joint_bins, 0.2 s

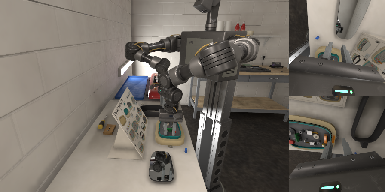R joints 86 6 -119 136 -71 -24 47, 291 -119 146, 0 0 -100, -18 -98 0, 31. L joints 92 26 -119 112 -63 -9 53, 451 200 147, 1 0 -100, 86 -51 0, 29. Torso joints 941. Base. Camera 894 810 625, -41 -84 -35, -90 44 0

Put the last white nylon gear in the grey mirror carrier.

128 125 127 132 126 125 135 72 129 128 128 133 127 126 132 67 128 107 128 125
